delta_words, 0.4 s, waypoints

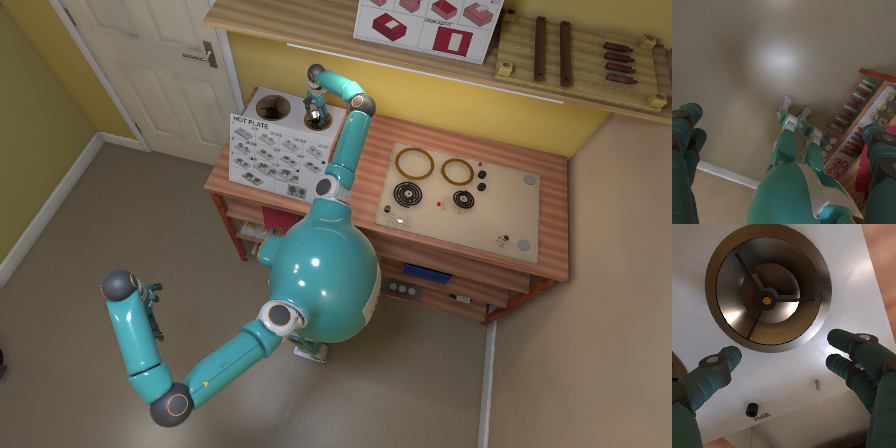R -49 1320 1233, -4 100 -1, 72 2 -70, 71, tips 0 -44 146, 12 43 147, -12 43 147. L -472 1116 292, 0 100 0, -15 0 99, 126, tips 0 75 145, 12 -74 147, -12 -74 147. Base. Camera 2313, 3 89 46, 100 -3 0

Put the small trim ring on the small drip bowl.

R right 0 tipaway 0 open 1t500500500i500500500m500500500 L right 0 B499500492
